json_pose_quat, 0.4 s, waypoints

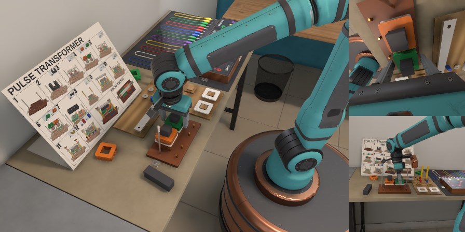R 528 -16 54, -9 -15 -98, 87 -49 0, 69. Camera 575 638 726, -5 -71 -70, -100 8 0
{"arm": {"position": [0.528, -0.016, 0.054], "rotation": [0.043, 0.859, 0.504, -0.077], "gripper": 0.069}}

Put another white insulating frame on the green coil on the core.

{"arm": {"position": [0.521, -0.024, 0.107], "rotation": [0.043, 0.860, 0.504, -0.074]}}
